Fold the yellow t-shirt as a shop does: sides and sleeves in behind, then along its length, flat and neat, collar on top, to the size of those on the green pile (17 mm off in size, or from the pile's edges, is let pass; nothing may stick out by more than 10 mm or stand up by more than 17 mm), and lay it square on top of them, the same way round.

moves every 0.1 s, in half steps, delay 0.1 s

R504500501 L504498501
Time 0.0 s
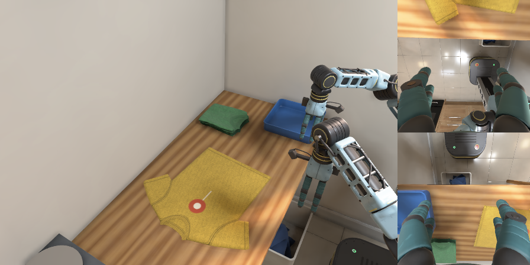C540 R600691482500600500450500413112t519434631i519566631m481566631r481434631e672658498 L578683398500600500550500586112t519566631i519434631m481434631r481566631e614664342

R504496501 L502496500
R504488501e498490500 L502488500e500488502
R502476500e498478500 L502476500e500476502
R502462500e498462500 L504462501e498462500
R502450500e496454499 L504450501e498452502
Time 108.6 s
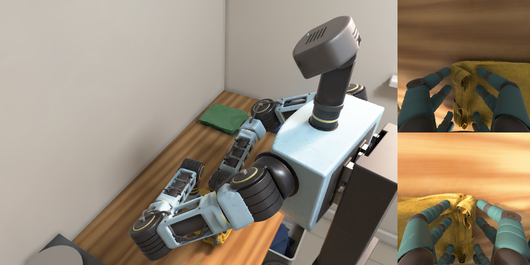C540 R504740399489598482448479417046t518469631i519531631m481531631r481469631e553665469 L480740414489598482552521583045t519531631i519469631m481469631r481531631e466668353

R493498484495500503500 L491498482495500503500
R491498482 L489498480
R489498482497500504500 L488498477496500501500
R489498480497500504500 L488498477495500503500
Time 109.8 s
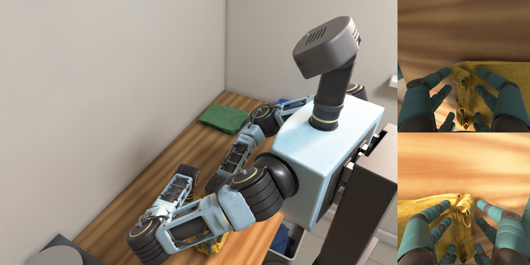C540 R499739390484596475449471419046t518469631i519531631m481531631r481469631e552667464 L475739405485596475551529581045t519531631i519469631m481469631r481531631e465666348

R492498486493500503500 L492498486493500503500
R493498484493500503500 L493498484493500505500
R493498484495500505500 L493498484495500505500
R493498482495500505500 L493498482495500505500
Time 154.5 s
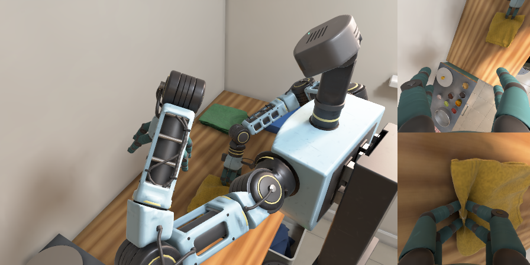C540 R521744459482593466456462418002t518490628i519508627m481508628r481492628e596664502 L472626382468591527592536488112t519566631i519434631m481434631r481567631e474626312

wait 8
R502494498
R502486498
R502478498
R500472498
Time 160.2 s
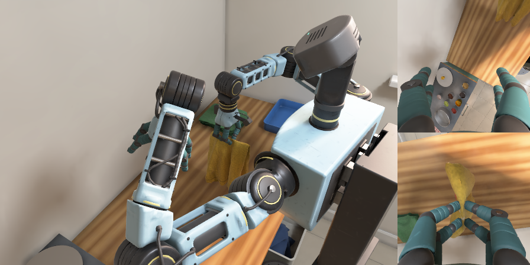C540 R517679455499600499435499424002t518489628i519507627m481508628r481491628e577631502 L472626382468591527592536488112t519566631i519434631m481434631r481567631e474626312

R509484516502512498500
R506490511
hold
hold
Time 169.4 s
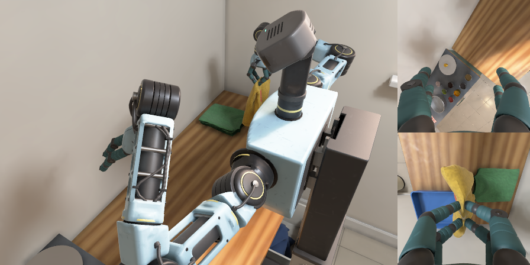C540 R558677550500600501413500549001t517490628i519507627m481508628r481492628e623635510 L458626371462591519593536510112t519566631i519434631m481434631r481567631e476626303

R574500483500510500500 B511501517
R566498486498508498500 B510500515
R559498486498508498500 B509500513
R551498489 B507500511
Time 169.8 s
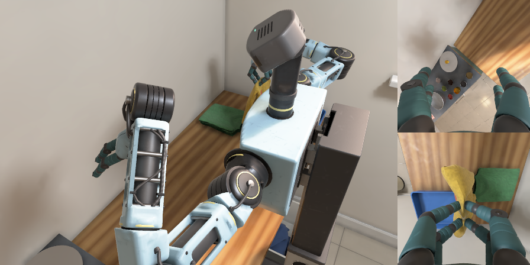C540 R559677550500600501413499550001t517490628i519507627m481508628r481492628e621637507 L455626367461591517592536515112t519566631i519434631m481434631r481567631e476626301

R540500491500506500500 B505501508
R530498491 B504500506
R519498493
hold
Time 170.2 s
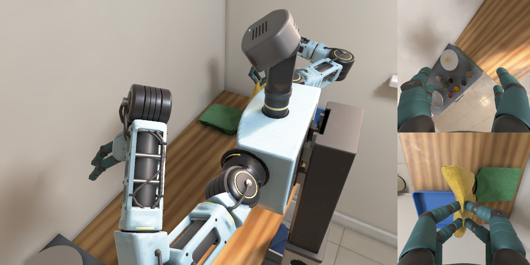C540 R560677549500600501414500550001t517490628i519507627m481508628r481492628e620637505 L454626366461591516592537517112t519566631i519434631m481434631r481567631e477626300

hold
hold
hold
hold
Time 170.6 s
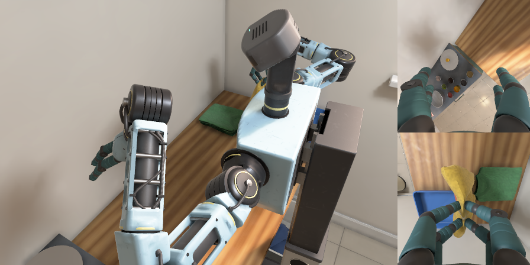C540 R561677549500600500414500550001t517490628i519507627m481508628r481492628e621637504 L454626366461591516591537517112t519566631i519434631m481434631r481567631e477626300

hold
hold
hold
hold
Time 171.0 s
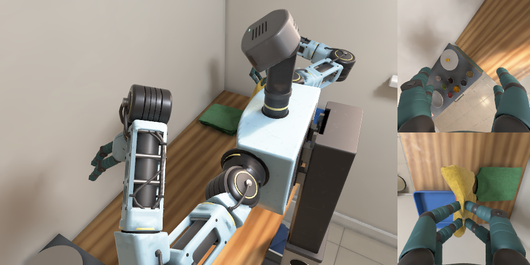C540 R561677549500600500414500550001t517490628i519507627m481508628r481492628e621637504 L454626366461591516591537517112t519566631i519434631m481434631r481567631e477626300

hold
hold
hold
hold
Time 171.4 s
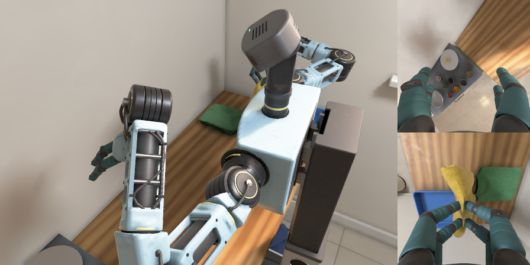C540 R561677549500600500414500550001t517490628i519507627m481508628r481492628e621637504 L454626366461591516591537517112t519566631i519434631m481434631r481567631e477626300

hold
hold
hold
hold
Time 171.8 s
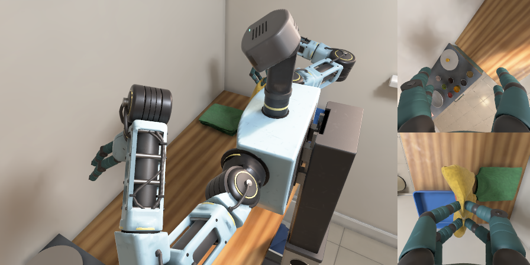C540 R561677549500600500414500550001t517490628i519507627m481508628r481492628e621637504 L454626366461591516591537517112t519566631i519434631m481434631r481567631e477626300

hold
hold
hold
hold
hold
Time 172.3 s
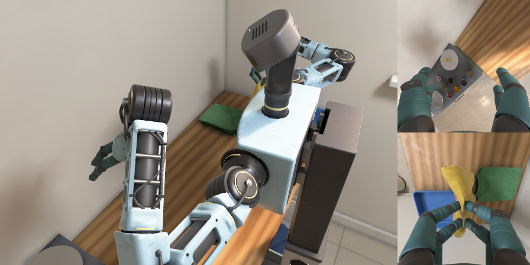C540 R561677549500600500414500550001t517490628i519507627m481508628r481492628e621637504 L454626366461591516591537517112t519566631i519434631m481434631r481567631e477626300

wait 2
R503504496
R505510495
R505516493
R506518491
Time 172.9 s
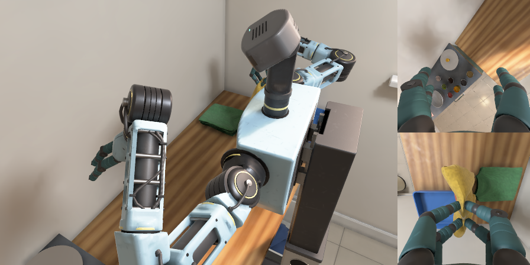C540 R561678549500600501414500550001t517490628i519507627m481508628r481492628e621637504 L454626366461591516591537517112t519566631i519434631m481434631r481567631e477626300

R506520491
R503522492
R503524492
R501528494
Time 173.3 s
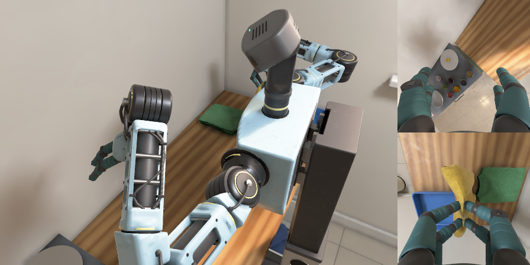C540 R562681548500600501414500550001t517490628i519507627m481508628r481492628e622637502 L454626366461591516591537517112t519566631i519434631m481434631r481567631e477626300

R499530494
R495534495
R492532499
R487530502
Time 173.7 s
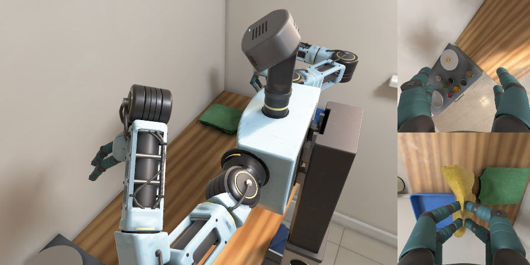C540 R562687547500600501414500550001t517490628i519507627m481508628r481492628e623637501 L454626366461591516591537517112t519566631i519434631m481434631r481567631e477626300

R482520507
R476514510
R471506515e479506529
R464504520
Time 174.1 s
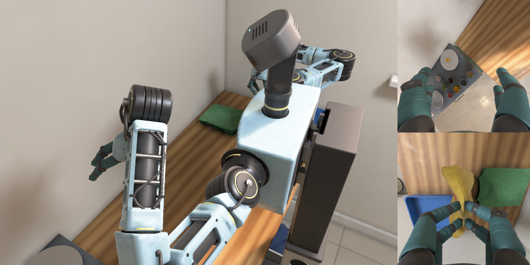C540 R559691548500600500414500550001t517490628i519507627m481508628r481492628e621636504 L454626366461591516591537517112t519566631i519434631m481434631r481567631e477626300

R462504521
R462506521
R462508521
R462508521
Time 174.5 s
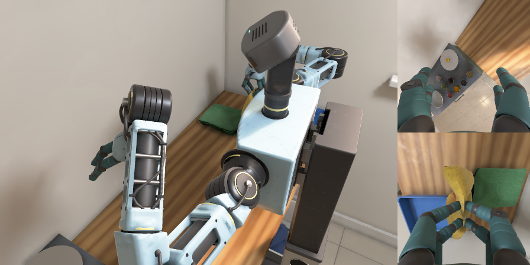C540 R553692552500600500414500550001t517490628i519507627m481508628r481492628e616637510 L454626366461591516591537517112t519566631i519434631m481434631r481567631e477627300

R464510520
R464510518
R466514518
R468516519
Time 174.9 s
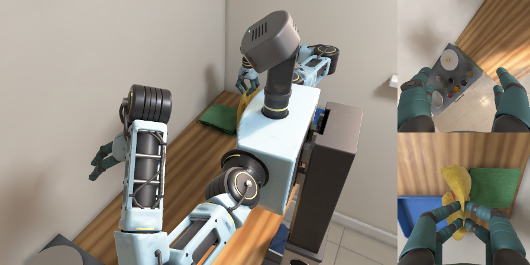C540 R546694556500600500414500550001t517490628i519507627m481508628r481492628e611636515 L454626366461591516591537517112t519566631i519434631m481434631r481567631e477627300

R470522517
R471524515
R473528513
R473530513
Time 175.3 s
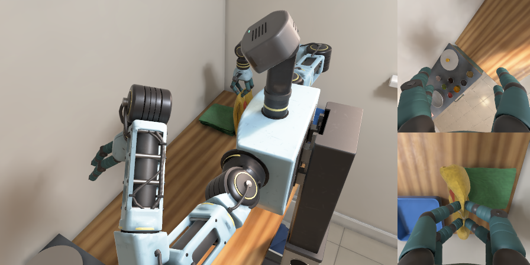C540 R540698559500600500414500550001t517490628i519507627m481508628r481492628e605636519 L454626366461591516591537517112t519566631i519434631m481434631r481567631e477627300

R475530514
R475530514
R475530512
R475528512
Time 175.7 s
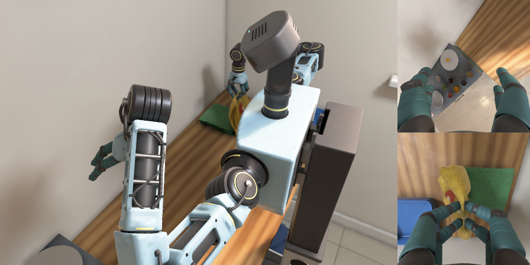C540 R536703562500600500414500550001t517490628i519507627m481508628r481492628e600636522 L454626366461591516591537517112t519566631i519434631m481434631r481567631e477627300

R477526512
R480524511
R480524511
R482522511
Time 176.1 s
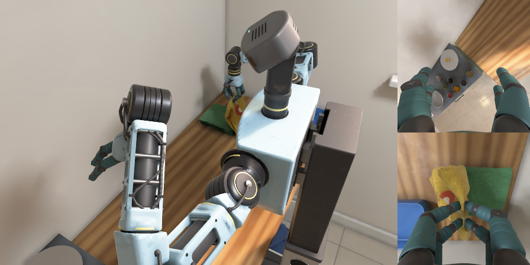C540 R532708564500600500414500550001t517490628i519507627m481508628r481492628e596637525 L454626366461591516592537517112t519566631i519434631m481434631r481567631e477627300

R480522511
R482522509
R484520507
R484518507
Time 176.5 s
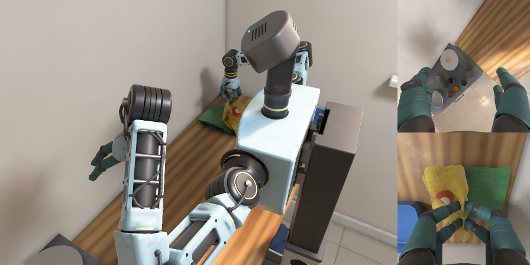C540 R528712566500600500414500550001t517490628i519507627m481508628r481492628e591638527 L454626366461591516591537517112t519566631i519434631m481434631r481567631e477627300

R486516508
R487516506
R491514504
R491512503
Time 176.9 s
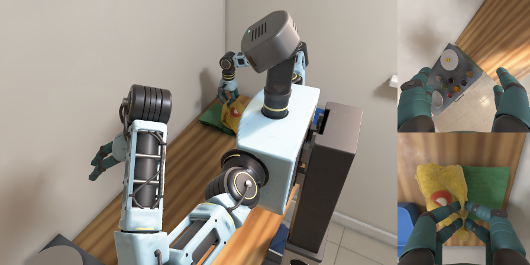C540 R525715568500600500414500550001t517490628i519507627m481508628r481492628e587638528 L454626366461591516591537517112t519566631i519434631m481434631r481567631e477627300

hold
R498502502
hold
hold
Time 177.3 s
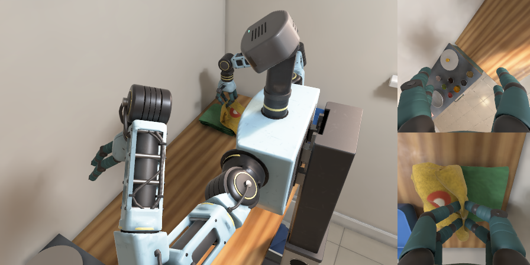C540 R524717568500600500414500550001t517490628i519507627m481508628r481492628e586639529 L454626366461591516592537517112t519566631i519434631m481434631r481567631e477627300

hold
R498502500
R494506501500498500500
R491512503e483498505
R489514504e478498508
R487516506e477498506
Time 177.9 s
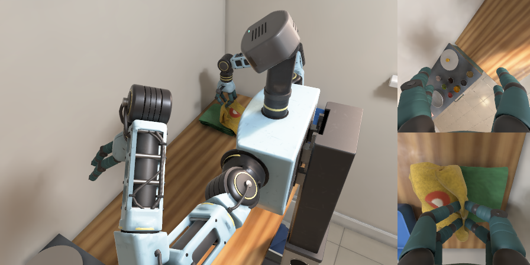C540 R523718569500600500413500550001t517490628i519507627m481508628r481492628e584639529 L454626366461591516591537517112t519566631i519434631m481434631r481567631e477627300

R484516507
R482518509
R482520509
R480522509500500502500
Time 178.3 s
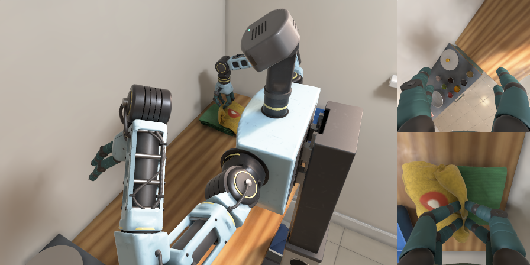C540 R520721570500600500413500550001t517490628i519507627m481508628r481492628e580639530 L454626366461591516591537517112t519566631i519434631m481434631r481567631e477626300

R478522510
R478522510
R477522512
R478522510
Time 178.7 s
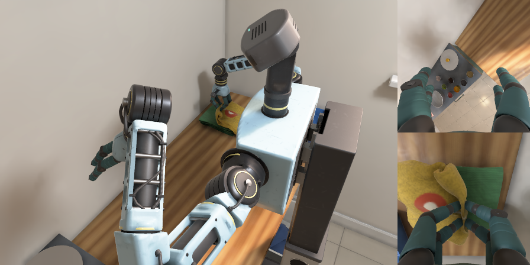C540 R517725572500600500413500550001t517490628i519507627m481508628r481492628e574640531 L454626366461591516591537517112t519566631i519434631m481434631r481567631e477626300

R476522510500500500500
R475520512
R477518512
R477514512
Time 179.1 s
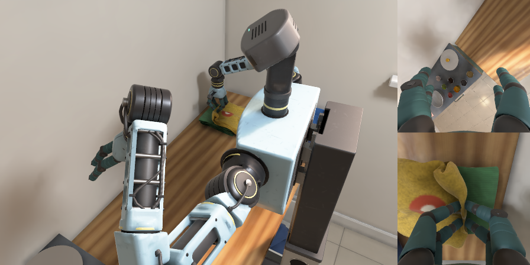C540 R513730574500600499413500549001t517490628i519507627m481508628r481492628e568643532 L454626366461591516591537517112t519566631i519434631m481434631r481567631e477626300

R478510510
R480508511
R480506509
R484504509
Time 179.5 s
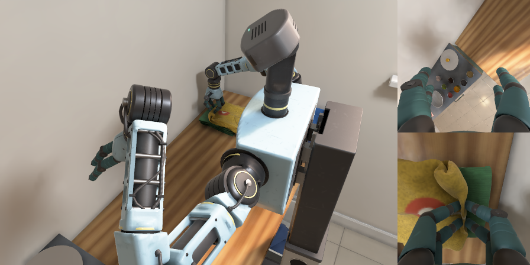C540 R509732576500600499413500549001t518490628i519507627m481508628r481492628e562645531 L454626366461591516591537517112t519566631i519434631m481434631r481567631e477626300

R484504507
hold
hold
hold
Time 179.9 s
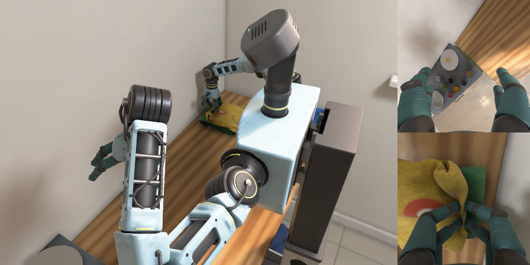C540 R506733578500600499413500549001t518490628i519507627m481508628r481492628e558646531 L454626366461591516591537517112t519566631i519434631m481434631r481567631e477626300

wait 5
R498498502
R495498503502502500500
R491500504
R487500506
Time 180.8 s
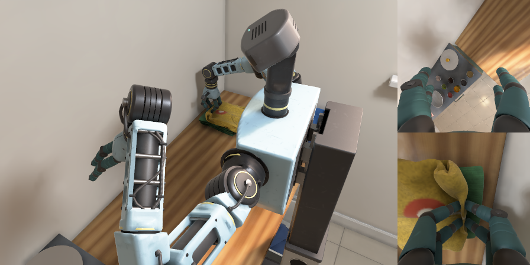C540 R505733578500600500413500550001t518490628i519507627m481508628r481492628e557646531 L454626366461591516591537517112t519566631i519434631m481434631r481567631e477626300

R487500506
R489498506
R491498504t501517491i500476484m500474483r500526482
R493498503t501501499i500497498m500496498r500505497
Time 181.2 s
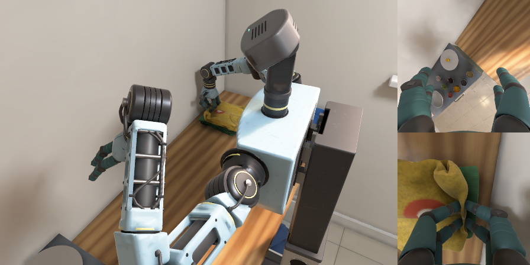C540 R503733579500600500413500550001t518490628i519507627m481508628r481492628e554647530 L454626366461591516592537517112t519566631i519434631m481434631r481567631e477626300

R495496503502500502500t501489503i500514504m500513503r500487503
R496496501505500507500t501487503i500517504m500516504r500484503
R495494503510500514500t501486503i500518504m500518504r500483503
R495492503513500521500t500493501i500509501m500509501r500491501e543482510
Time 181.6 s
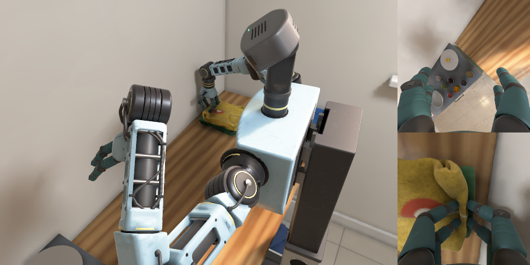C540 R502732580499600501413498550018t518482630i519516630m481515630r481484630e553648530 L454626366461591516592537517112t519566631i519434631m481434631r481567631e477626300

R495490503513500527500i500503500m500503500r500497500
R496490501515500529500i500499500m500499500
R493490503517500531500t500501500i500498500m500497500r500502500
R491488503517500531500t500508498i500489497m500489497r500510497
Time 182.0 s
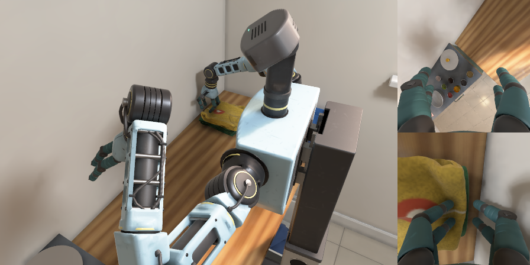C540 R501731581485599509415483549033t519475631i519524631m481524631r481476631e562645531 L454626366461591516592537517112t519566631i519434631m481434631r481567631e477626300

R491488503517500530500t500513496i500482494m500482494r500519494
R493488503515500527500t500513496i500482494m500482494r500518494
R493490503514500525500t500506499i500491498m500491498r500509498
R493492503512500523500t500491503i500513504m500514504r500486504
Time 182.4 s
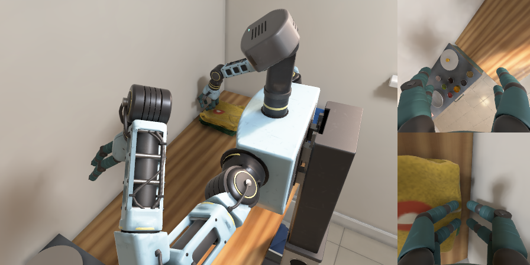C540 R498729582469593519419464547008t519486628i519510627m481509627r481490627e571643531 L454626366461591516592537517112t519566631i519434631m481434631r481567631e477626300

R493494503511500520500r500484505
R493494503511500518500
R494494501509500516500
R496496501508500514500
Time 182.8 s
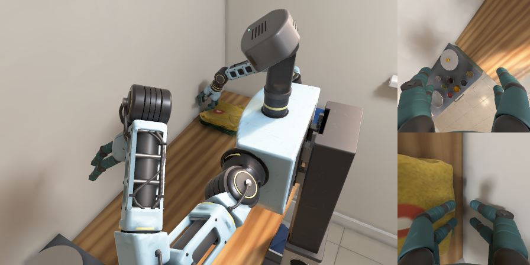C540 R497728583458587525425451544026t519478631i519520630m481521631r481479631e575643531 L454626366461591516592537517112t519566631i519434631m481434631r481567631e477626300

hold
R498498500503500507500
R500500500
R500500500502500502500
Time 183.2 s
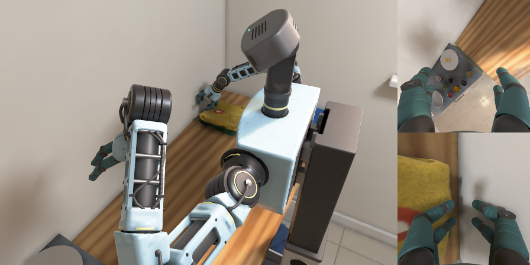C540 R496728583453584528428445542029t519477631i519523631m481523631r481477631e577643531 L454626366461591516592537517112t519566631i519434631m481434631r481567631e477626300

hold
R502498498
hold
hold
R505492497
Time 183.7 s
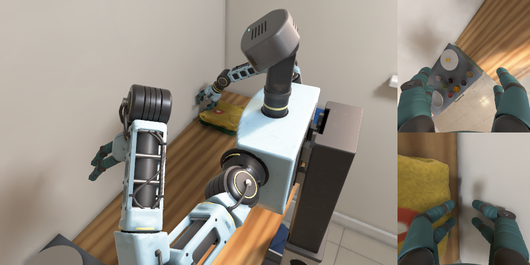C540 R496728584452583528428444542029t519477631i519523631m481523631r481477631e577643531 L454626366461591516592537517112t519566631i519434631m481434631r481567631e477626300

R507486495500500498500
R509480494498500498500
R510474492497500495500
R512470490497498495500
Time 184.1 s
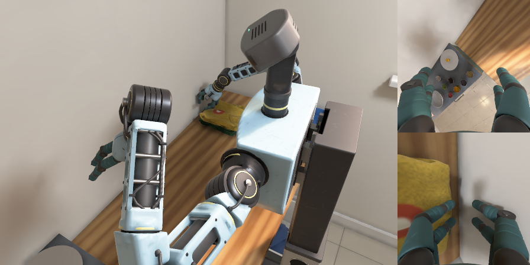C540 R497726583453584528428445542029t519477631i519523631m481523631r481477631e578642531 L454626366461591516592537517112t519566631i519434631m481434631r481567631e477626300

R516466491497498495500t500494500i500506500m500506500r500494500
R518464489497500493500t500482500i500518500m500518500r500482500
R521460487495500493500t500471500i500529500m500529500r500471500
R523458486492500490500t500464500i500537500m500537500r500463500
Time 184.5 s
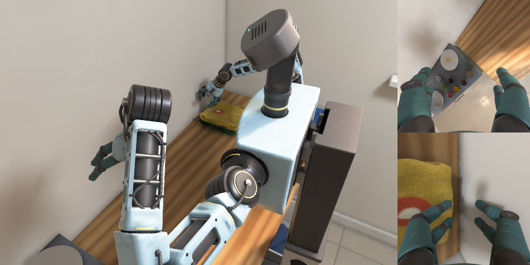C540 R500720581455586526426448543049t519467631i519532631m481532631r481468631e582640530 L454626366461591516592537517112t519566631i519434631m481434631r481567631e477626300

R525456486488498488500t500475500i500530499m500529499r500471499
R525456484486498487500t500484499i500519499m500518499
R529456485486498485500i500508499r500492499
R529454485486498485500
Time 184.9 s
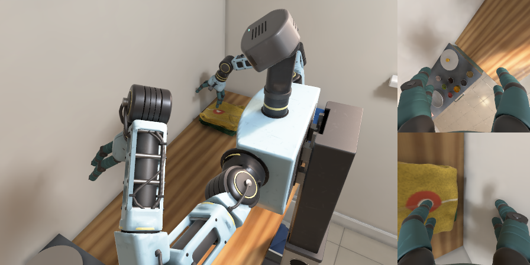C540 R504713579461590520422456545112t519435631i519565631m481564631r481436631e586638529 L454626366461591516592537517112t519566631i519434631m481434631r481567631e477626300

R531454483486498485500
R531454483484498485500
R533454484484498485500
R533456484484498485500
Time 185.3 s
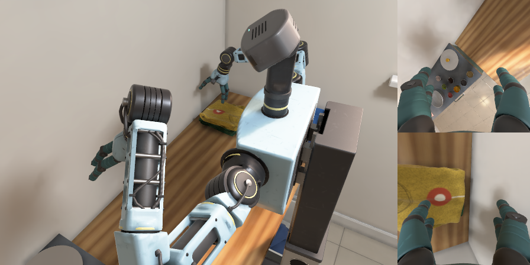C540 R509706576469594512418467547112t519434631i519566631m481566631r481434631e588637528 L454626366461591516592537517112t519566631i519434631m481434631r481567631e477626300

R533456484484500485500
R533458484487500483500
R531460483487500483500
R530462483487498483500
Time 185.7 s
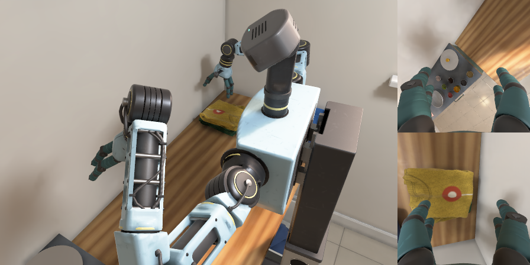C540 R515699574477597504416478549112t519434631i519566631m481566631r481434631e589636528 L454626366461591516592537517112t519566631i519434631m481434631r481567631e477626300

R527464485487498483500
R527468485489498484500
R525470486490500486500
R523474488492500486500
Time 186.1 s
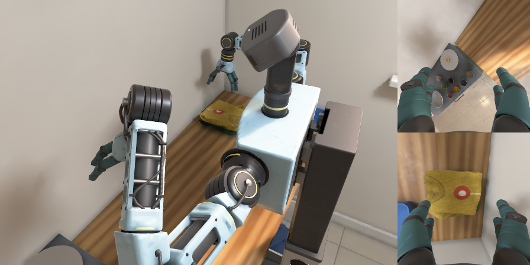C540 R520693571486599497414490550112t519434631i519566631m481566631r481434631e589635528 L454626366461591516592537517112t519566631i519434631m481434631r481567631e477626300

R520476489492500488500
R518480491494500491500
R514484490495500493500
R509490494497500495500
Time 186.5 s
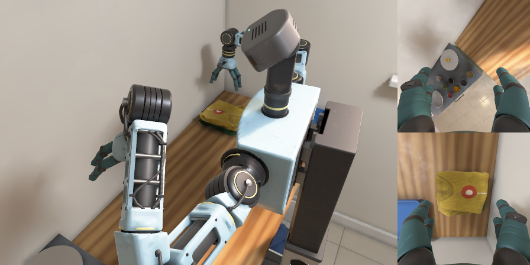C540 R523689569493599492413497550112t519434631i519566631m481566631r481434631e589635528 L454626366461591516591537517112t519566631i519434631m481434631r481567631e477626300

hold
hold
R502498498
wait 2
R502502500t500505500i500495500m500495500r500505500
R502504502
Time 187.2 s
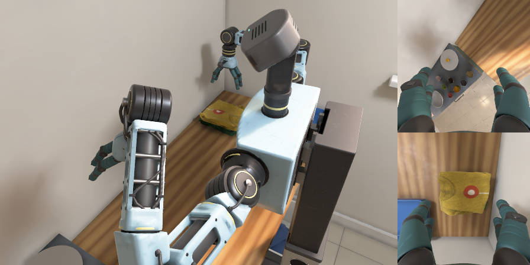C540 R524688569494599491413499550112t519434631i519566631m481566631r481434631e588635528 L454626366461591516592537517112t519566631i519434631m481434631r481567631e477626300

R501508504502500500500t500505500i500495500
R503510507t500505500i500495500m500496500r500504500
R502514511t500505500i500495500m500496500r500504500
R502516511504500501500t500505500i500495500m500496500r500504500
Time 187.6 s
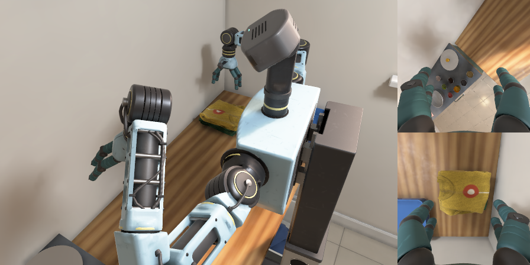C540 R524690570494599492413499550104t519440631i519560631m481561631r481439631e588635528 L454626366461591516592537517112t519566631i519434631m481434631r481567631e477626300

R502516513t500504500i500496500m500496500r500504500
R502518513504500501500t500504500i500496500m500496500r500504500
R501520514504500501500t500504500i500496500m500496500r500504500
R501522514504500501500t500504500i500496500m500496500r500504500
